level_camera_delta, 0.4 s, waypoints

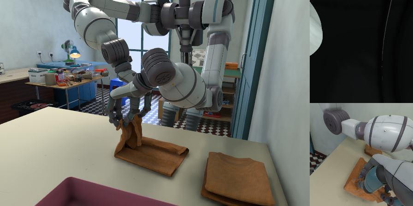R -60 291 772, -11 99 6, 88 13 -45, 0, tips 21 50 152, 29 71 154, 6 69 153. L -104 290 668, -10 99 5, 89 11 -45, 1, tips 23 -51 151, 30 -72 154, 6 -72 153. Base. Camera 1245, 1 31 95, 100 -3 0

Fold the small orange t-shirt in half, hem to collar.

R510501495t501511496i500491497m500499499 L509501495499500499499t500493498i499507498m500503499 B500500500
